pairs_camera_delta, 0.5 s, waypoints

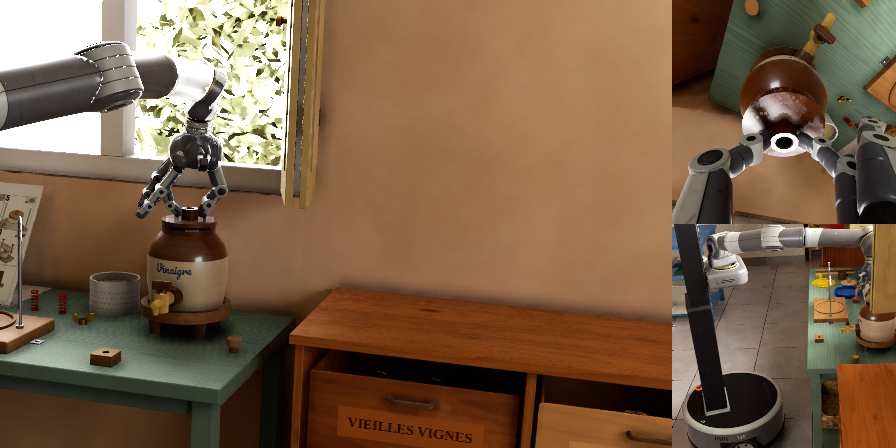R -314 -35 2030, -15 90 41, -96 -4 -28, 29, tips 0 -27 175, 30 105 172, 0 25 177, -30 97 176. Camera 1320, 6 -98 -17

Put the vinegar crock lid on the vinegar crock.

position x=-1 y=+9 z=+1 grip=-15 thumb thumb_x=+0 thumb_y=+19 thumb_z=-8 index index_x=+0 index_y=+3 index_z=-2 middle middle_x=+0 middle_y=-32 middle_z=-13 ring ring_x=+0 ring_y=+0 ring_z=+0
